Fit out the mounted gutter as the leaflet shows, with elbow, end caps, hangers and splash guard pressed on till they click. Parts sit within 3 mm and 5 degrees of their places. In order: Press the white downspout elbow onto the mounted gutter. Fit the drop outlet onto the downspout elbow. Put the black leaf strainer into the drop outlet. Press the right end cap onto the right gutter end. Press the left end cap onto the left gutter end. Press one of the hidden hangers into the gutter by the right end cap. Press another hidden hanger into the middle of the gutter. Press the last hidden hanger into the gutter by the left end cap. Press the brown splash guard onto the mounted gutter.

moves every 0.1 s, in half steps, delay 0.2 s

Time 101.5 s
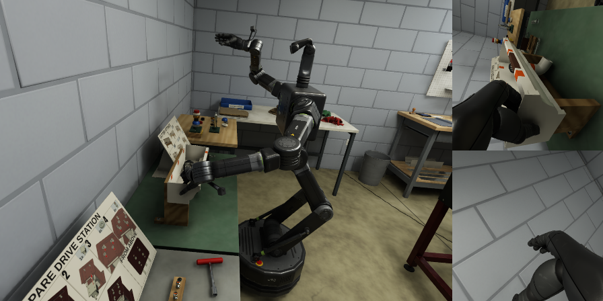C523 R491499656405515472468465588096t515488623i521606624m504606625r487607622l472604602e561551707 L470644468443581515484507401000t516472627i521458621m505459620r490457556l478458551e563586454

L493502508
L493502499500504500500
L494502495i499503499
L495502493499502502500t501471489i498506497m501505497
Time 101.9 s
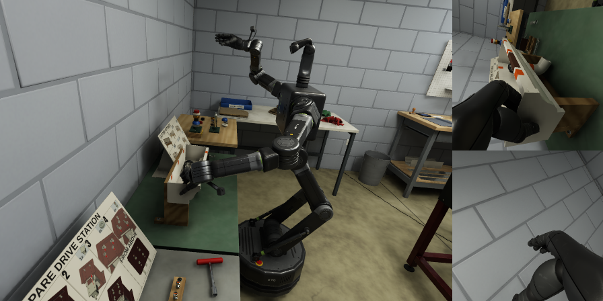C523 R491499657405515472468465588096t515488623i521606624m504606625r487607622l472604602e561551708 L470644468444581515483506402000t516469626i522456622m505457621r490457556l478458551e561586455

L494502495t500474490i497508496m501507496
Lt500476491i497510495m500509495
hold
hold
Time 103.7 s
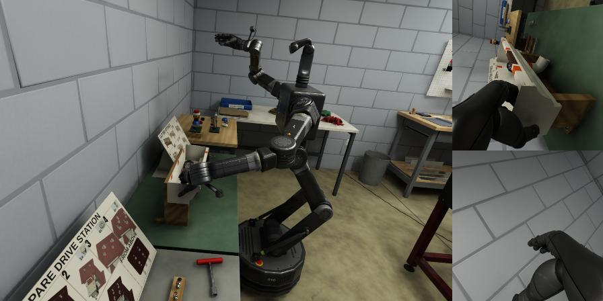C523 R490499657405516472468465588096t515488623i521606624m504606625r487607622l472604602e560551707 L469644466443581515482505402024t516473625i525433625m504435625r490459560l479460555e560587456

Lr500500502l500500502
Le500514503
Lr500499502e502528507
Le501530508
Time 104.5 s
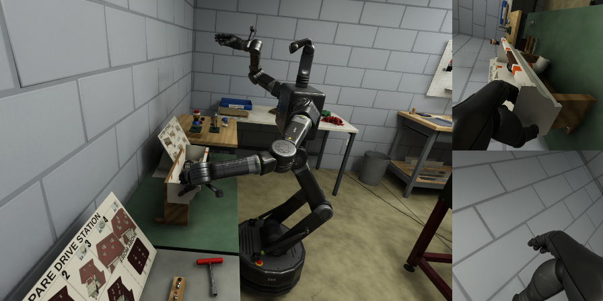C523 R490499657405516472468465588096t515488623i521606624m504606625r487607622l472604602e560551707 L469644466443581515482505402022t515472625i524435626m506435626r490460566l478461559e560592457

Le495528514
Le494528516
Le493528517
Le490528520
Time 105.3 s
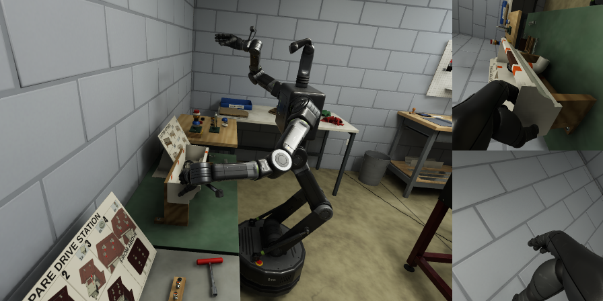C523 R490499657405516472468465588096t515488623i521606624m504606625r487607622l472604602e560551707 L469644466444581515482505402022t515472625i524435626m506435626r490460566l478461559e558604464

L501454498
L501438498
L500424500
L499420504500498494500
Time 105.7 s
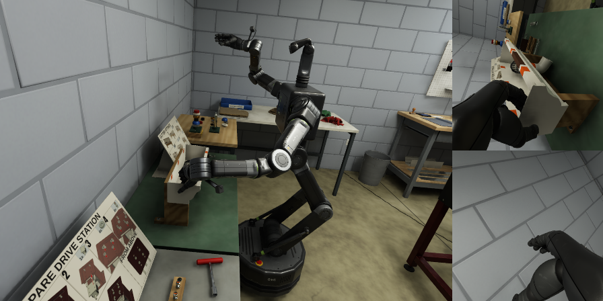C523 R490500657405516472468465588096t515488623i521606624m504606625r487607622l472604602e560551707 L469639465444582515482505402022t515472625i524435626m506435626r490460566l478461559e558603464

L504424514501494490500
L524448540512488492500
L548470564525480498500
L569486566533476502500
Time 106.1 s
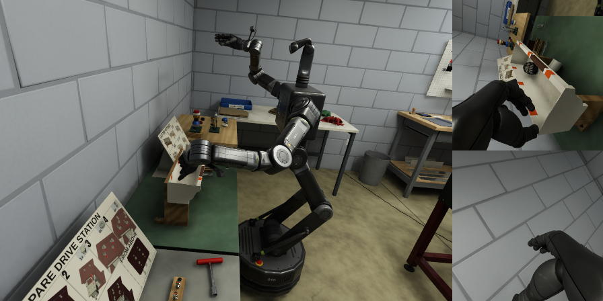C523 R490499657405516472468465588096t515488623i521606624m504606625r487607622l472604602e560551707 L469623466447583513484506401022t515472625i524435626m506435626r490460566l478461559e557598462

L579490562539476505500e612568497
L584494556541474504500e613580517
L581498550541474504500
L566498540534478503500
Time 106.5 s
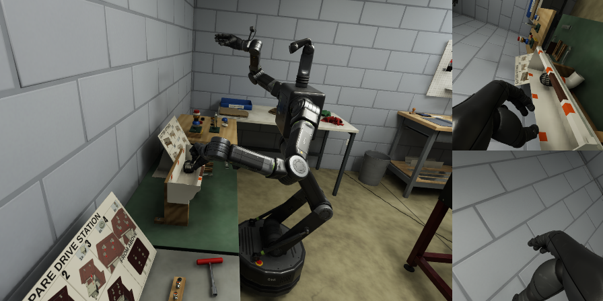C523 R490499657405516472468465588096t515488623i521606624m504606625r487607622l472604602e560551707 L481619479443580522499526403022t515472625i524435626m506435626r490460566l478461559e576608459

L544496528524484503500
L521498516
L506500505
hold
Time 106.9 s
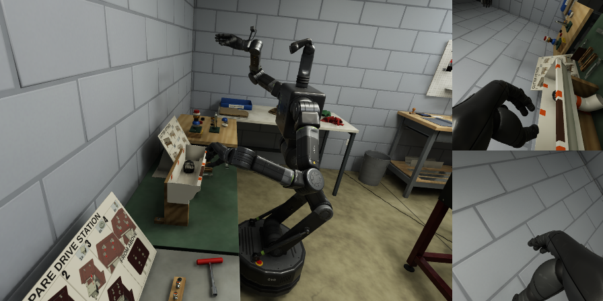C523 R491499657405515472468465588096t515488623i521606624m504606625r487607622l472604602e560551707 L495618488437571530513548413022t515472625i524435626m506435626r490460566l478461559e595621465

hold
hold
hold
hold
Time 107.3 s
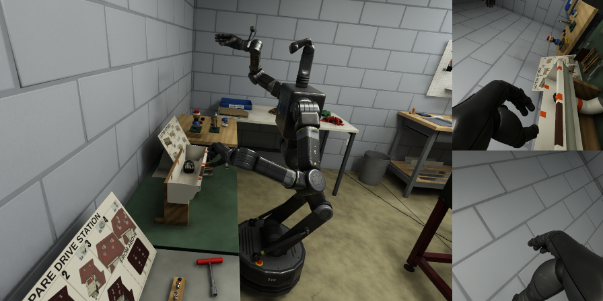C523 R491499657405515472468465588096t515488623i521606624m504606625r487607622l472604602e560551707 L495618488437571531513550414022t515472625i524435626m506435626r490460566l478461559e596622466

L499500504
hold
hold
hold
B501502502
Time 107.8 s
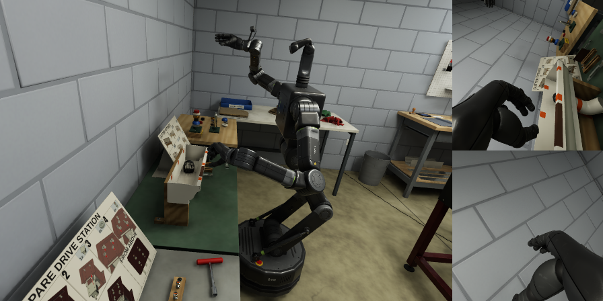C523 R491499657405515472468465588096t515488623i521606624m504606625r487607622l472604602e560551707 L495618489437571531513549414022t515472625i524435626m506435626r490460566l478461559e596622466

B505510509
B511523520
B516536532
B520546540
L495506488503500500500 B523553546
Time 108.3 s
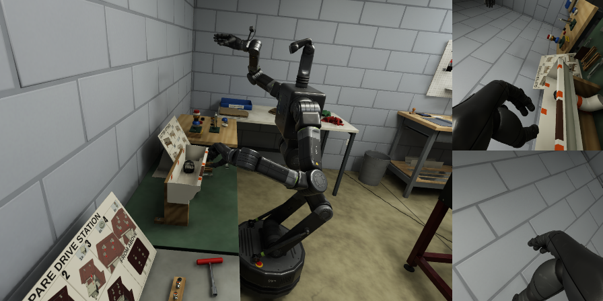C523 R488500652406515469466465587096t515488623i521606624m504606625r487607622l472604602e554551701 L497617483436571529516549414022t515472625i524435626m506435626r490460566l478461559e597622461

L498500496 B525556549
B525556550
B524554548
B521548543
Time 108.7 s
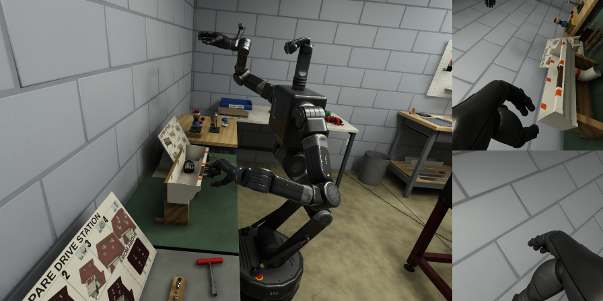C523 R468499611411516457454465582096t515488623i521606624m504606625r487607622l472604602e529551672 L500619446432571521527550418022t515472625i524435626m506435626r490460566l478461559e603622440

B517539535
B512527524
B506514513
hold
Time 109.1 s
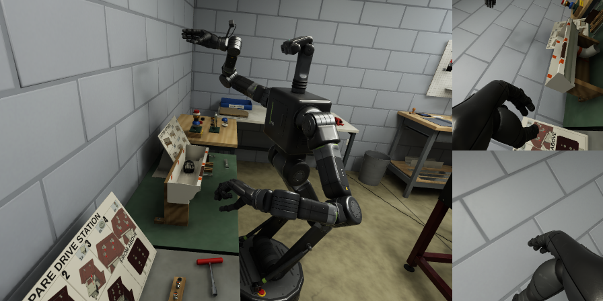C523 R456499572417516446444465575096t515488623i521606624m504606625r487607622l472604602e509551641 L509619413430571512537550422022t515472625i524435626m506435626r490460566l478461559e612622421

hold
hold
hold
hold
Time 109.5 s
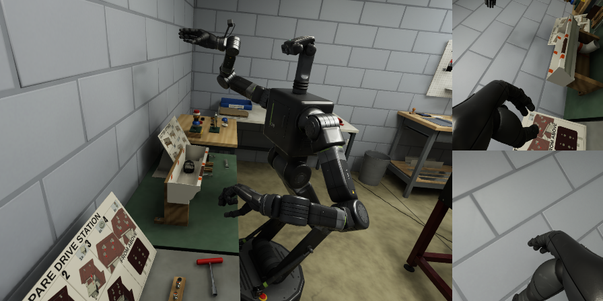C523 R455499568418515444443465574096t515488623i521606624m504606625r487607622l472604602e507551637 L512618409430571510539550422022t515472625i524435626m506435626r490460566l478461559e614622418

hold
hold
hold
hold
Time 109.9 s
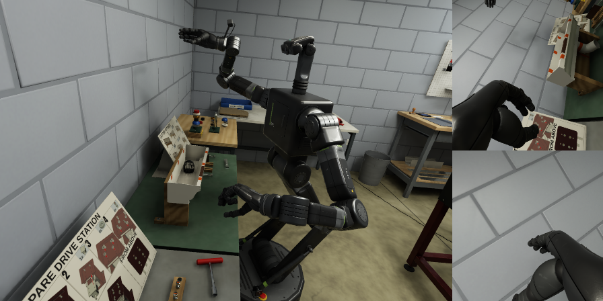C523 R455499566418516444443465574096t515488623i521606624m504606625r487607622l472604602e506551636 L511618408430571510539550423022t515472625i524435626m506435626r490460566l478461559e614622418

Rm500499500
Ri498500500m500485500r500492501l500499501
Ri496500500m500453485r500462496l502480507
Ri495500500m501444465r502437471l505448499
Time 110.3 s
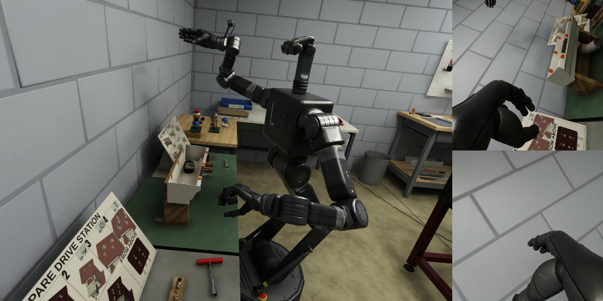C523 R455499567418515444443465574096t515488623i521606624m504606625r487607622l472604602e506551636 L511618409430571510539550423022t515472625i524435626m506435626r490460566l478461559e614622418

Rm502457453r502446450l507437471
Ri498500500m502481463r502472451l505457452
Rr501495472l502486460
Rl500500484
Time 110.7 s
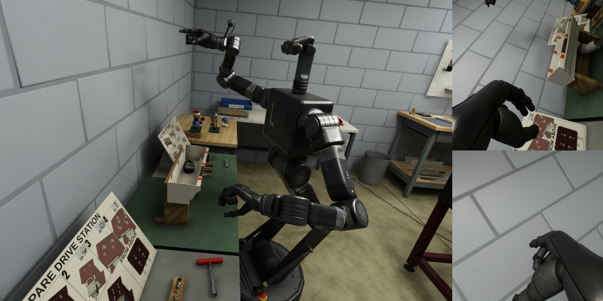C523 R455499567418515444443465574074t515488623i516605624m505549593r489545596l477553601e506551636 L511618408430571510539550423022t515472625i524435626m506435626r490460566l478461559e614622418

Rr500501497l501500498
R500506506498500496500t500505501i499495501r500500498l501500497
R505520518496498489500t500510501i499490501
R512542535493496481500t500516504i500485504m500500499r500500498
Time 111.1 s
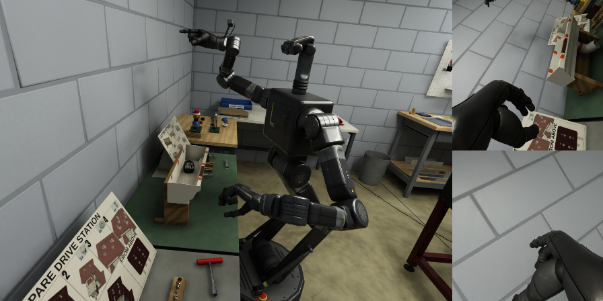C523 R455499567418515444443465574071t515488623i516605624m506543575r490540568l478538563e506551636 L511618408430571510539550423022t515472625i524435626m506435626r490460566l478461559e614622418

R519566554491494471500t500503500i500497500m500501500r501500500
R523580565489494464500t500505501i500494501r501500500
R524584566490494460500t500521500i501478500m500500498r500500498l500501498
R524588564494492458500t502541497i503461495m500500497r499500497l500500497
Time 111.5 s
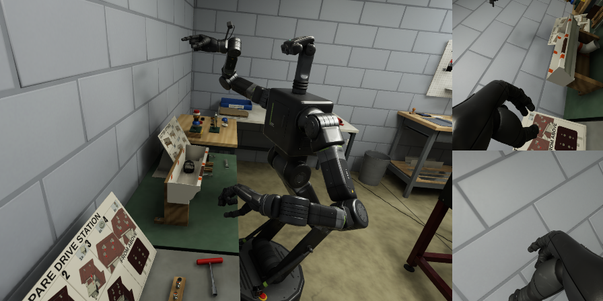C523 R458508573422523442437476574054t515499626i515594627m506543574r490540565l479539560e512554642 L511618408430571510539550423022t515472625i524435626m506435626r490460566l478461559e614622418

R524588561499492459500t503548490i505454488m500500497l501500497
R524588558502492462500t500490499i499509498m500500502r500500502l500500502
R523590555505494461500t498473501i496530502r500500502l500500502
R523592552507494461500t498464502i496539503r500500502
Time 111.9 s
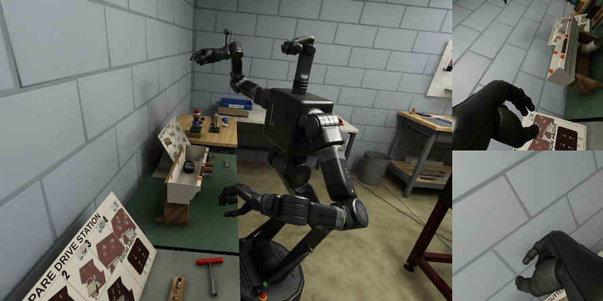C523 R463527586435541437430499571000t517534624i519556623m506544572r490540563l479539557e529560655 L511618409430571510539550423022t515472625i524435626m506435626r490460566l478461559e614622418

R524592551509494460500t499477499i497524500r500500501l500500501
R526592547510496461500e566506516
R525594544513498464500e556504509
R525596541515498465500i500501500e550504507
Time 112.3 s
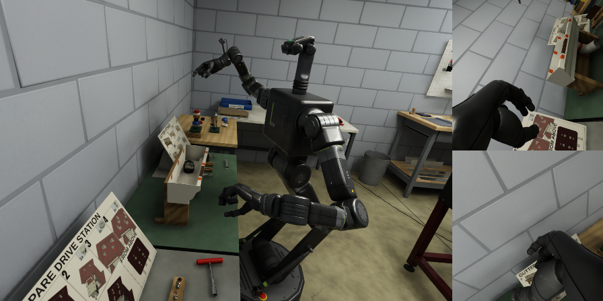C523 R469547598451560436429515568048t515504625i515590626m506544574r490540565l478539559e548562662 L512618409430571510539550423022t515472625i524435626m506435626r490460566l478461559e614622418

R524598540518498465500
R525598538518500465500
R526598534519502466500
R528600532521504468500
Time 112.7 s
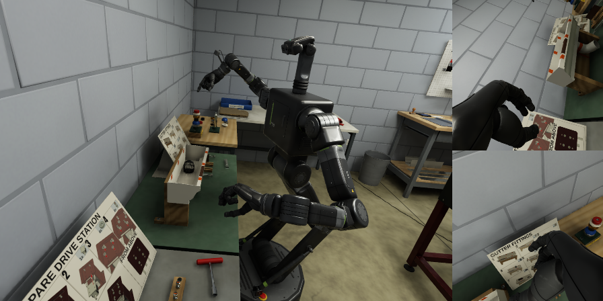C523 R476568607470576442433526569057t515497624i515596626m506544574r490540566l478539560e560563663 L512618409430571510539550423022t515472625i524435626m506435626r490460566l478461559e614622418

R527600529521504468500
R529598528521504470500
R530600526521506470500e494494498
R529600525522508472500
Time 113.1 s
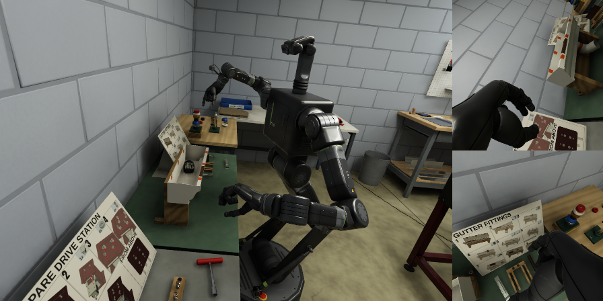C523 R483589615488588454441531575057t515497624i515596626m506544574r490540566l478539560e565560663 L512618409430571510539550423022t515472625i524435626m506435626r490460566l478461559e614622418

R528602522522510472500
R531604522524510470500
R532604521524510473500
R531604519524512473500
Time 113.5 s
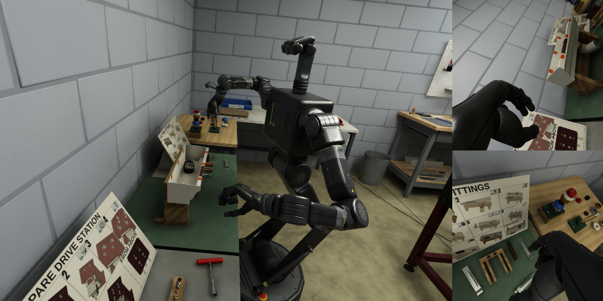C523 R490611621505595468452530582057t515497624i515596626m506544574r490540566l478539560e563558663 L512618409430571510539550423022t515472625i524435626m506435626r490460566l478461559e614622418

R532604518524514473500 L498500499
R531604516524514476500
R534606516524514476500
R532604515523516477500
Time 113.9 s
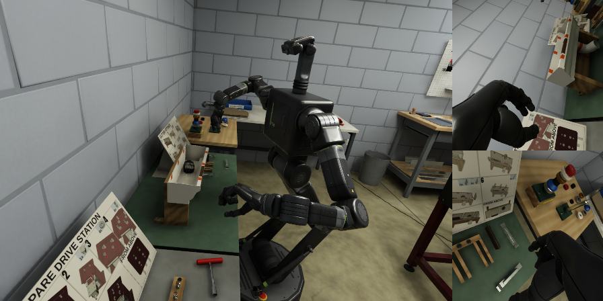C523 R498633626522596483464524590057t515497624i515596626m506544574r490540566l478539560e552559662 L512618409430571510539550423022t515472625i524435626m506435626r490460566l478461559e614622418

R532604515523518477500
R533604513523518477500
R535604512523518477500
R530592511519516482500
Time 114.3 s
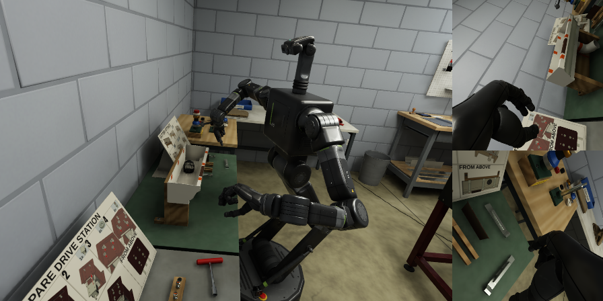C523 R505655630536593495478513597057t515497624i515596626m506544574r490540566l478539560e538568659 L512618409430571510539550423022t515472625i524435626m506435626r490460566l478461559e614622418

R522568509515512486500e460544473
R512538505509506492500
R503514500
hold
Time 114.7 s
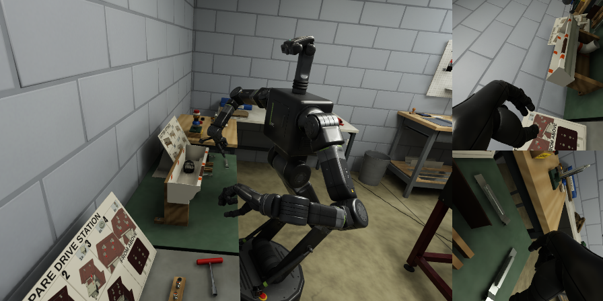C523 R512674632549587503490502600057t515497624i515596626m506544574r490540566l478539560e528580653 L511618409430571510539550423022t515472625i524435626m506435626r490460566l478461559e614622418

hold
hold
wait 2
R497496500
hold
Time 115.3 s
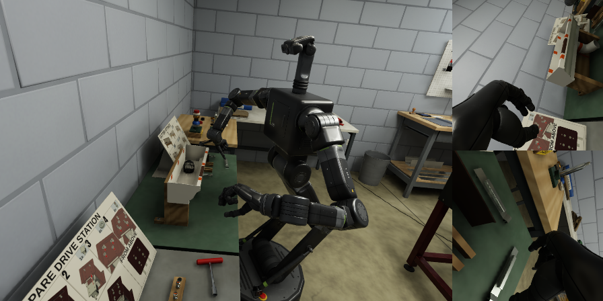C523 R513675633550587504491500600057t515497624i515596626m506544574r490540566l478539560e526581652 L512618408430571510539550423022t515472625i524435626m506435626r490460566l478461559e614622418

R498498499
hold
hold
R504512501
R511528502500502500500
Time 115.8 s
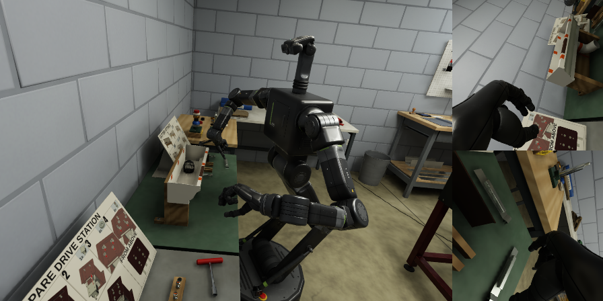C523 R513675632550587504491500600057t515497624i515596626m506544574r490540566l478539560e526581652 L512618408430571510539550423022t515472625i524435626m506435626r490460566l478461559e614622418

R517542505
R519546506
R517544505
R512536505
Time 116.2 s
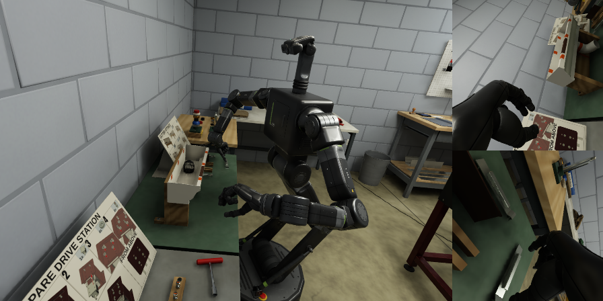C523 R515682633550587504492500600057t515497624i515596626m506544574r490540566l478539560e526583651 L512618408430571510539550423022t515472625i524435626m506435626r490460566l478461559e614622418

R507524504
R504514501
hold
Rt502500500
